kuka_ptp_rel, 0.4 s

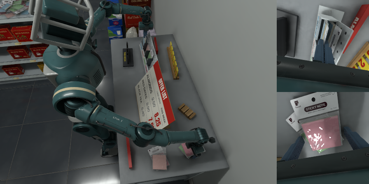R joints 74 31 -96 33 -85 70 -6, 597 -385 23, 0 0 -100, 14 -99 0, 98. L joints 93 66 -106 65 -83 81 -92, 478 529 147, -5 -1 -100, 100 0 -5, 0. Torso joints 484. Base. Camera 259 -604 993, 8 56 -82, 99 -14 0

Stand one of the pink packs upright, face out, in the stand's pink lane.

R: PTP_REL {A1 -0.01, A2 -0.06, A3 0.00, A4 -0.14, A5 0.00, A6 0.02, A7 -0.08}
L: PTP_REL {A1 -1.61, A2 -1.67, A3 -0.22, A4 -2.48, A5 0.59, A6 -0.33, A7 -0.70}
L: GRIP(0.2)
